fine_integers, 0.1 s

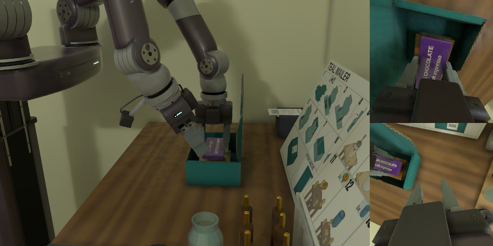R 478 -212 958, 42 31 -85, 45 -89 -10, 41. L 498 -8 868, 0 0 -100, -100 0 0, 54. Base. Camera 565 -874 1225, -16 94 -31, 99 15 -4
47832,-21236,95772,-27606,-6278,-7273,4104,49837,-836,86810,-22156,22239,23,5402,0,0,0

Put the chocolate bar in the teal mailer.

47712,-21240,95827,-27610,-6263,-7306,4104,49785,-890,84995,-22127,22199,-103,4286,23,6,0
